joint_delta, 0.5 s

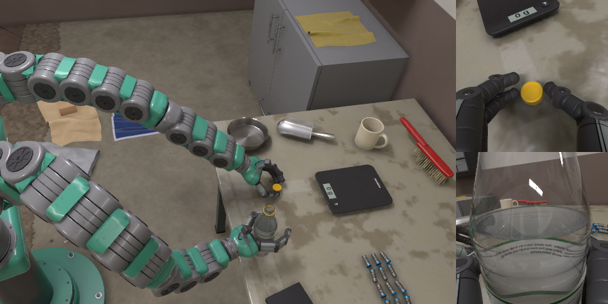R joints 9 23 28 26 112 25 -97, 789 -418 91, 100 9 0, 9 -100 0, 57, tips 0 -38 146, 12 36 147, -12 36 147. L joints -26 28 -2 10 -6 2 83, 893 -258 20, 68 -38 -63, -61 -77 -19, 31, tips 0 24 145, 12 -24 147, -12 -24 147. Camera 344 -881 1078, 33 58 -75, 90 -43 6

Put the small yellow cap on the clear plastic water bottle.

R500500500500500500500462t500518500i500483500m500483500 L490500507500495500500475t500485495i500511497m500511497
